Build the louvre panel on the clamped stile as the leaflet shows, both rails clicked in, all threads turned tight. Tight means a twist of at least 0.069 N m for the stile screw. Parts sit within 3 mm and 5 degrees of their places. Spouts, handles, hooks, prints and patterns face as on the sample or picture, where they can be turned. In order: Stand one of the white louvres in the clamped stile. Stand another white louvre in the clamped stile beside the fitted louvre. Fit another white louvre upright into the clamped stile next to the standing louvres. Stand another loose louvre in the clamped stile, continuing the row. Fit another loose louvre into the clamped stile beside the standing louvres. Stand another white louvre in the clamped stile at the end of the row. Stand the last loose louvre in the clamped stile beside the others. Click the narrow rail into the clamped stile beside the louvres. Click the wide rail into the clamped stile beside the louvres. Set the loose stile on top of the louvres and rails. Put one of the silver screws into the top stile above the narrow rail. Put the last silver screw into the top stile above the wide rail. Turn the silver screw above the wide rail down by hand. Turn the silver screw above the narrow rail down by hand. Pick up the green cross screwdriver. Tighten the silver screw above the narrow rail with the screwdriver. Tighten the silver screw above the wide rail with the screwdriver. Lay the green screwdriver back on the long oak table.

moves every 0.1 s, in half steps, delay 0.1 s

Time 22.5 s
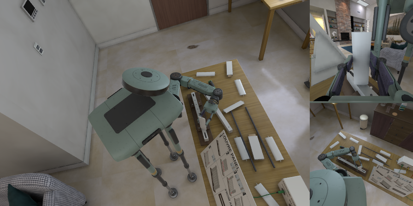C552 R505808420445500416416499555045e464806523

hold
hold
hold
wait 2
R507500512e498494501
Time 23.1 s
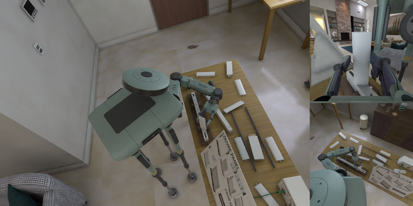C552 R505808420445500416416499555058e464806523

R520500525e504488502
R542498523510500502500
R563498511521500506500
R584504486528498506500
